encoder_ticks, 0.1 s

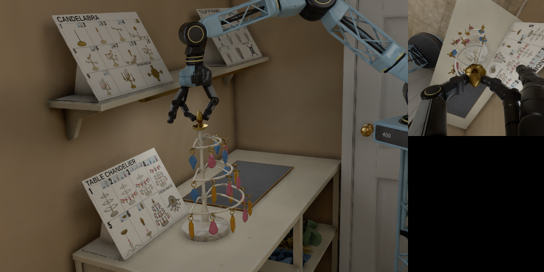R joints 46 44 36 69 -24 75 22, 775 -357 444, -1 1 -100, 83 -55 -2, 23, tips 0 -26 175, 30 95 176, 0 20 177, -30 95 176. Torso joints 653. Base. Camera 1506 1059 788, -45 -85 -26, -88 48 -5
2573,2549,2456,2833,1770,2903,2298,23,0,-26,175,30,95,176,0,20,177,-30,95,176,653,0,0,2048

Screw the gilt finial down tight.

2551,2536,2407,2838,1803,2886,2543,8,0,-20,173,30,95,177,0,9,173,-30,95,177,653,0,0,2048
